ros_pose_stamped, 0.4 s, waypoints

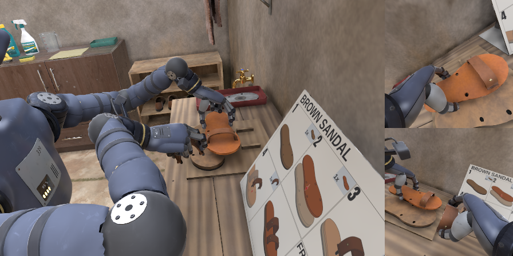R 455 58 123, 33 37 -87, 95 -11 31, 61, tips 15 9 124, 24 85 125, 6 85 125, -10 43 55, -22 42 50. L 571 252 73, 0 -13 -99, -99 10 -2, 71, tips 15 -6 124, 23 -92 126, 6 -93 125, -10 -42 56, -22 -42 51. Camera 440 -524 518, 5 87 -50, 98 -13 -12
right_pose: {position: {x: 0.4548, y: 0.0584, z: 0.1227}, orientation: {x: -0.700, y: -0.667, z: -0.254, w: 0.022}}
right_gripper: {position: 0.0609}
right_thumb: {thumb_x: 0.0147, thumb_y: 0.0091, thumb_z: 0.1243}
right_index: {index_x: 0.0240, index_y: 0.0847, index_z: 0.1254}
right_middle: {middle_x: 0.0061, middle_y: 0.0854, middle_z: 0.1254}
right_ring: {ring_x: -0.0100, ring_y: 0.0433, ring_z: 0.0555}
right_little: {little_x: -0.0220, little_y: 0.0422, little_z: 0.0505}
left_pose: {position: {x: 0.5712, y: 0.2520, z: 0.0729}, orientation: {x: 0.669, y: -0.741, z: 0.049, w: 0.042}}
left_gripper: {position: 0.0712}
left_thumb: {thumb_x: 0.0146, thumb_y: -0.0064, thumb_z: 0.1244}
left_index: {index_x: 0.0232, index_y: -0.0924, index_z: 0.1255}
left_middle: {middle_x: 0.0059, middle_y: -0.0929, middle_z: 0.1252}
left_ring: {ring_x: -0.0100, ring_y: -0.0423, ring_z: 0.0561}
left_little: {little_x: -0.0218, little_y: -0.0418, little_z: 0.0508}

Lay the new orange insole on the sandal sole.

right_pose: {position: {x: 0.4549, y: 0.0583, z: 0.1227}, orientation: {x: -0.700, y: -0.667, z: -0.254, w: 0.022}}
right_gripper: {position: 0.0463}
right_thumb: {thumb_x: 0.0177, thumb_y: 0.0470, thumb_z: 0.1164}
right_index: {index_x: 0.0225, index_y: 0.0648, index_z: 0.1225}
right_middle: {middle_x: 0.0063, middle_y: 0.0674, middle_z: 0.1213}
right_ring: {ring_x: -0.0101, ring_y: 0.0435, ring_z: 0.0554}
right_little: {little_x: -0.0216, little_y: 0.0422, little_z: 0.0504}
left_pose: {position: {x: 0.5380, y: 0.2550, z: 0.0593}, orientation: {x: 0.665, y: -0.743, z: 0.052, w: 0.048}}
left_gripper: {position: 0.0564}
left_thumb: {thumb_x: 0.0163, thumb_y: -0.0404, thumb_z: 0.1187}
left_index: {index_x: 0.0224, index_y: -0.0752, index_z: 0.1255}
left_middle: {middle_x: 0.0062, middle_y: -0.0746, middle_z: 0.1232}
left_ring: {ring_x: -0.0105, ring_y: -0.0418, ring_z: 0.0567}
left_little: {little_x: -0.0214, little_y: -0.0418, little_z: 0.0507}
